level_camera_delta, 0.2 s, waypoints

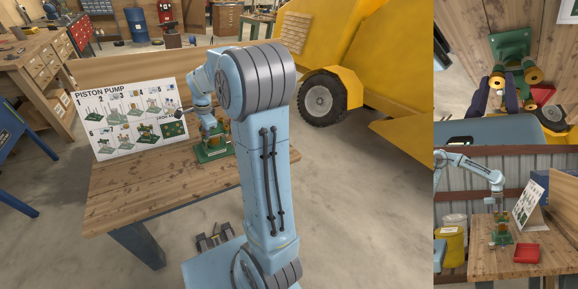R -51 420 532, 0 100 0, -44 0 90, 27. Base. Camera 573, 0 69 73, 100 0 0

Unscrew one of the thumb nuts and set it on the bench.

R495499496501446500491 B500500500
